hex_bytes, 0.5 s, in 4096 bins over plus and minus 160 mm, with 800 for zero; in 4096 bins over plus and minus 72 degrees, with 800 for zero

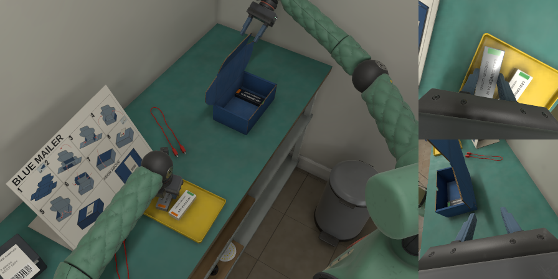R 167 958 1342, -50 68 -54, -78 -9 62, 54. L -124 1107 704, 6 98 20, 96 0 -29, 39. Base. Camera 1127, 1 77 64, 100 -1 0

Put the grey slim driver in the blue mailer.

7FF8058048008008008158338016678008007FFBC1800800800
